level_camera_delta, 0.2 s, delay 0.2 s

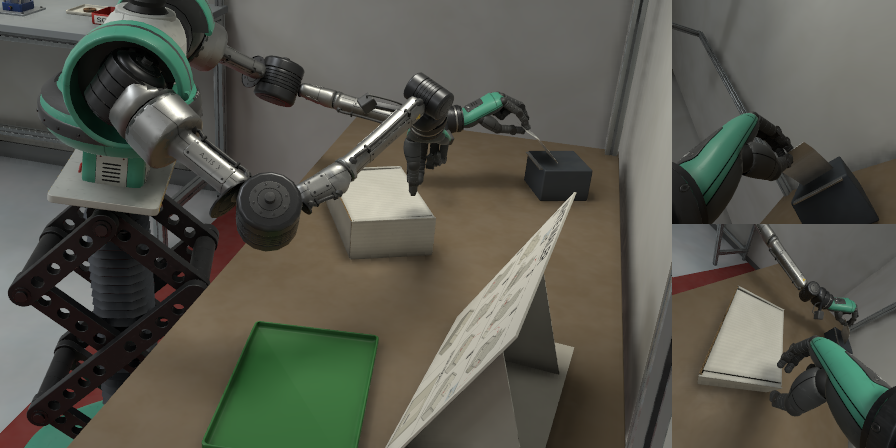R 167 593 1389, 0 100 0, 15 0 99, 35, tips 15 21 124, 23 72 126, 7 72 125, -10 40 66, -22 39 60. L 430 595 1721, 87 48 9, -48 88 -4, 0, tips 15 -42 123, 23 -53 125, 6 -53 124, -10 -41 57, -21 -40 51. Base. Camera 748, 2 44 90, 100 -4 0

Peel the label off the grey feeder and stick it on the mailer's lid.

R500500500500500500499i500500500m500500500l500500500 L430467454500500500501t501493497i499504498m500504498r499499499l500499499 B500500500
